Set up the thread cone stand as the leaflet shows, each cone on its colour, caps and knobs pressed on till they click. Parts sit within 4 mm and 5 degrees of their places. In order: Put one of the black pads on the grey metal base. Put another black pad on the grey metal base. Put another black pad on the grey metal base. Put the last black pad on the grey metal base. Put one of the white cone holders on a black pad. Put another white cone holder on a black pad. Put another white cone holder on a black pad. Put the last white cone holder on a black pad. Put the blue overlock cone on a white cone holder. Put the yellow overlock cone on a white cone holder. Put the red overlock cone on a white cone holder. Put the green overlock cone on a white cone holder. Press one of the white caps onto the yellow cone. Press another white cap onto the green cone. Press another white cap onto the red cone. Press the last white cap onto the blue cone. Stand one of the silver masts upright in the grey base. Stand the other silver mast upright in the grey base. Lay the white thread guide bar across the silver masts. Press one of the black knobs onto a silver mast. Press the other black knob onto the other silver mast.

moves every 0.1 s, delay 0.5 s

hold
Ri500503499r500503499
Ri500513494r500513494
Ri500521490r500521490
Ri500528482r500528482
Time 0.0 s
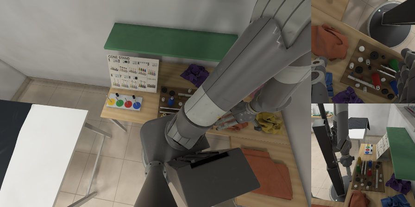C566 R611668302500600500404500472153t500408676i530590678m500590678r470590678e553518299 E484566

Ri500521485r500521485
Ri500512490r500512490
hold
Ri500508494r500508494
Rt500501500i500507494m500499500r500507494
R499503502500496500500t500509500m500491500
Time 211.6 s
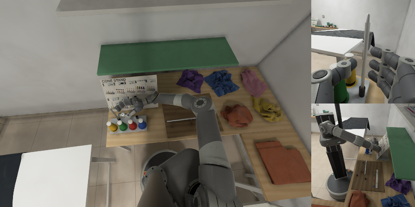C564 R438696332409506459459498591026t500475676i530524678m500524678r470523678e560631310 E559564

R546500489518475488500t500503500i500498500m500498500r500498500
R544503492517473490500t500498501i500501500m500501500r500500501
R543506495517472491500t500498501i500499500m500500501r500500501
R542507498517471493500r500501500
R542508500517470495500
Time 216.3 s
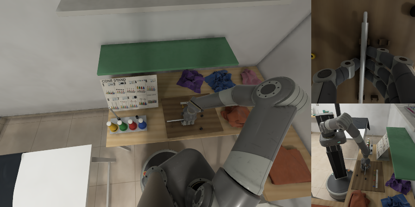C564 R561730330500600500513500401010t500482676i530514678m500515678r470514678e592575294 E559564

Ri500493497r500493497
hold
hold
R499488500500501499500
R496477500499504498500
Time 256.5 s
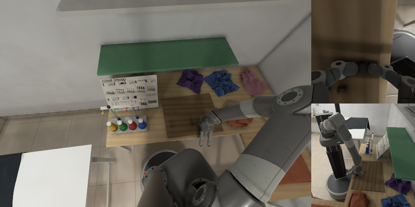C564 R591735310500600496502496400018t500478658i530625657m500519660r470625657e604572285 E559564

Rt500505498i500492506m500493497r500492507
Ri500492506r500491507
Ri500492506r500492506
R500499500i500492505r500494504
R500495500i500492505
R499489500i500492505r500498501
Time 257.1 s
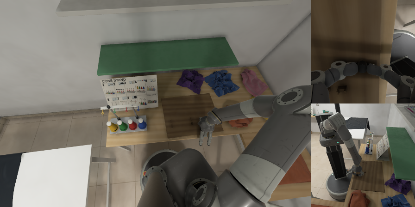C564 R591735310500600496501496400015t500478657i530619661m500517659r470619662e603572285 E559564

R491478503500499500500i500492505r500496502
R479468506499498500500i500493504r500495503
R463463511499498499500
R450464514499497499500r500495503
R443467515498497500500
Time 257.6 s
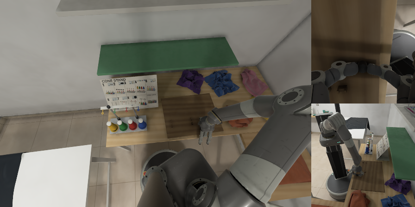C564 R591734310500600496501496400015t500479657i530607670m500517659r470608670e604571284 E559564

R441469515499497500500i500498501
R441470514499496500500
R440470513499496500500
R441470513500497500500
R441469512500497501500
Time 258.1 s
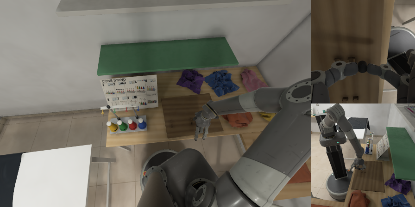C564 R576717315502600495505495400015t500479657i530599675m500517660r470603673e595558282 E559564

R441469511500496500500
R441469511500496500500
R440468510500496500500
R441468509500497500500
R441468509501497500500
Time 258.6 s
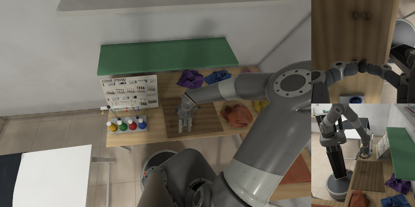C564 R543700322503600494511494401015t500479657i530597676m500517660r470601674e578549285 E559564

R441468508501496501500
R440469507500496501500
R440471506500497501500
R439477506501497502500
R440484505501497502500
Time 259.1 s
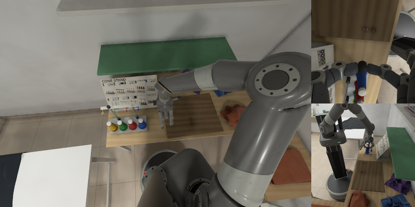C564 R510682328504600494518494402015t500479657i530597676m500517660r470601674e562544286 E559564

R453491504500497502500
R468496503
R485499501501499501500
R496499500
hold
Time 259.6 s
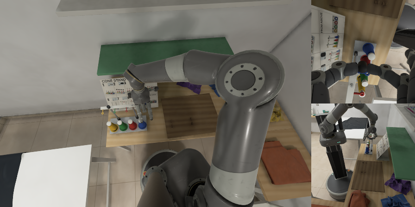C564 R476666331503600496524495403015t500479657i530597676m500517659r470601674e545545289 E559564

hold
hold
hold
R500506500
R500513501
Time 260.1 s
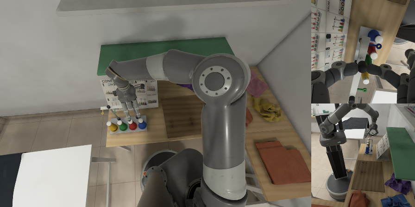C564 R460663333502600496528496404015t500479657i530597676m500517660r470601674e536549292 E559564

R500515501
R500512500
R501509499
R501507499
R500504500
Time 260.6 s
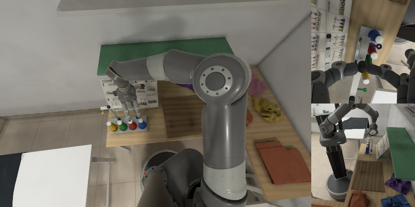C564 R460664333501600496528496404015t500479657i530597676m500517659r470601674e536549292 E559564

hold
hold
hold
Rt500508497i500501499m500487494r500502499
R500501500t500513493i500502499m500480488
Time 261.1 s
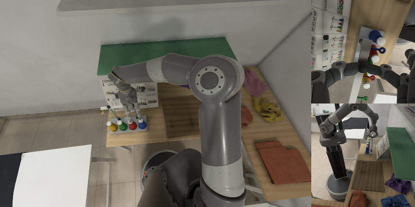C564 R461671333501600496528496404015t500479657i530597676m500517660r470601674e535552294 E559564

R500505500t500514492i500500499m500477486r500501499
R500509499t500515492i500498500
R501512499t500514493m500477487
R501516500i500498501m500477488r500497501
R501519500r500496502
R502521500499500500500
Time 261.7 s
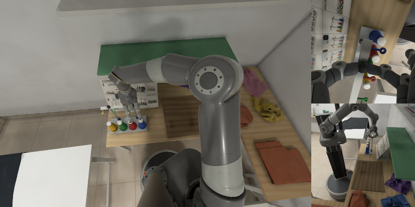C564 R461671333501600496528496404013t500480657i530598675m500516659r470602674e535553294 E559564

R502520499t500512497r500496502
hold
hold
R502509498t500510499i500499500m500479494r500498501
R502499498t500508500m500482496
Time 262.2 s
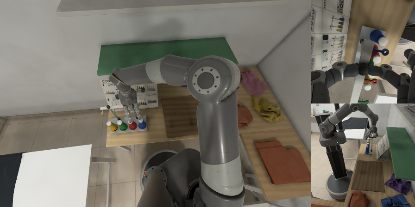C564 R460674334500600497528497404012t500481653i530595676m500517655r470599675e534554296 E559564

R501492500t500507500m500484496
R501489499t500507499m500486495
R501491499m500487494
R500496499t500507497m500488494
hold
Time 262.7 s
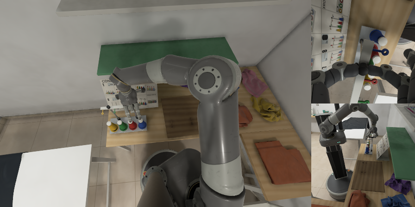C564 R460673333500600497527497404013t500481654i530594676m500516656r470596676e534554296 E559564

Rm500489494
R501499500
Rt500506497
R500502500m500489495
R500505500
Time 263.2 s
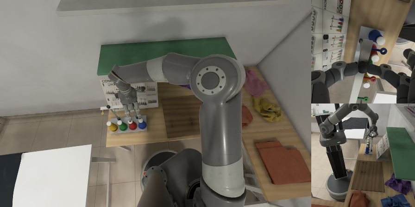C564 R461670333501600496528496404014t500479657i530594676m500516660r470595677e535552294 E559564

R500505500m500490495
hold
hold
hold
hold
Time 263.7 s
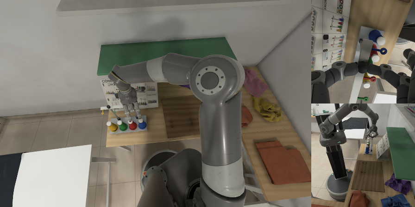C564 R461671333501600496528496404014t500479657i530594676m500516660r470595677e535552294 E559564

Rt500505498m500491496
Rt500502499m500496498
Rt500499500m500501500
Rt500498500m500502500
Rt500497500m500503500
Rt500496500m500503500
Rt500495500i500513494m500505500r500512493
Rt500498500i500520489r500517491
Ri500517490r500519489
Ri500516489r500517488
R500499499t500500501i500512491
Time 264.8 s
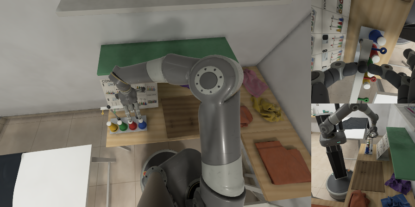C564 R460672333501600496528496404019t500477657i530594676m500519660r470595677e535553295 E559564

R500491499r500510492
R501481499t500498501i500507495m500502500r500507494
R502474491501500500500t500490500m500510499
R504472480502500500500t500486506m500519511
R504476476503500500500t500482515m500515514r500503497
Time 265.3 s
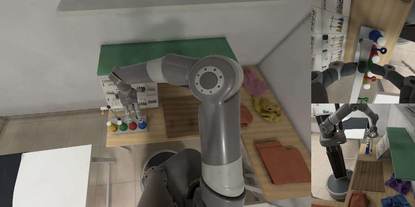C564 R460671333501600496528496404026t500474657i530615664m500524661r470616664e535553295 E559564

R504483480502500500500t500485516m500509512
R502491489t500490511m500506507
hold
hold
R500500499500500500500m500501501r500504496
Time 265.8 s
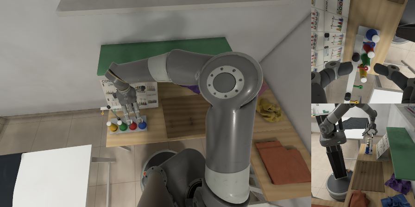C564 R462660327500600499527499404048t500465661i530625657m500536666r470621660e538545289 E559564

hold
hold
hold
hold
R500500500
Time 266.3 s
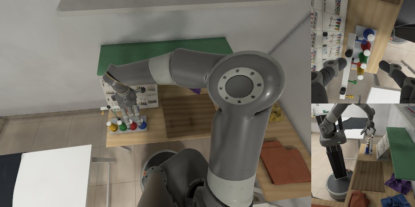C564 R462656323500600500528500404071t500452675i530624657m500546676r470622659e539540284 E559564

hold
hold
hold
hold
hold
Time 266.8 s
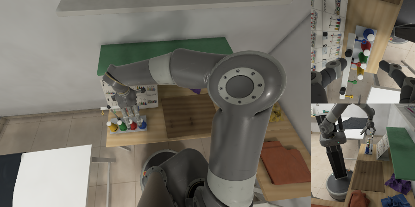C564 R462656323500600500527500404070t500452674i530624657m500546677r470622659e539540284 E559564

hold
hold
hold
hold
hold
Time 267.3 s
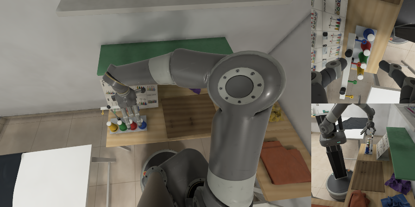C564 R462657323500600500527500404070t500452674i530624657m500546677r470622659e539540284 E559564

done
